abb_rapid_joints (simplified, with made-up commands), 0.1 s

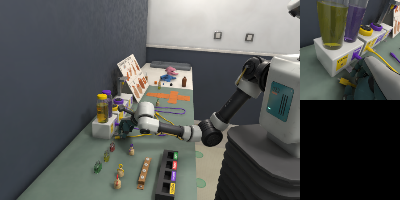R joints 22 11 89 -24 -82 90, 547 -400 13, 41 4 -91, 8 -100 0, 13, tips 17 28 106, 18 66 108, 6 44 74, -10 40 66, -22 39 59. Torso joints 299. Base. Camera 632 513 573, -22 -90 -37, -97 22 5
MoveAbsJ [22.0,11.2,89.2,-24.1,-81.7,90.4], v10, fine, tool0;
g_MoveTo 12.5;
Set_thumb [17.4,27.5,106.3];
Set_index [17.8,66.2,107.6];
Set_middle [5.7,43.8,74.1];
Set_ring [-9.6,40.5,65.9];
Set_little [-21.5,39.4,59.3];
Set_torso [299.2];
Set_base [0.0,0.0,0.0];

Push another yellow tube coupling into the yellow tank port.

MoveAbsJ [21.4,10.8,86.8,-24.8,-79.0,91.9], v150, fine, tool0;
Set_thumb [17.3,27.9,106.4];
Set_index [17.7,65.3,107.5];
Set_middle [5.7,44.0,73.6];
Set_ring [-9.7,40.5,65.2];
Set_little [-21.1,39.5,58.9];
